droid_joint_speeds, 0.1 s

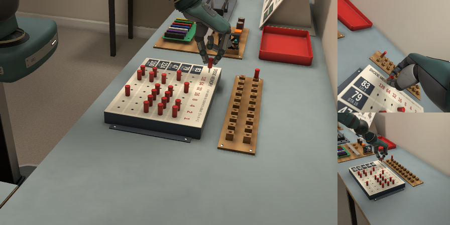R joints 7 18 110 15 0, 617 -53 82, 1 0 -100, 99 -12 1, 0, tips 15 37 124, 17 56 125, 7 44 65. Torso joints 485. Camera 631 -936 447, -11 86 -51, 99 15 4

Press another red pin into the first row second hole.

[0.14, -0.20, 0.35, -0.14, 0.02, 1.00, 0.000, 0.000, 0.000, 0.000, 0.000, 0.000, 0.000, 0.005, -0.016, 0.000]
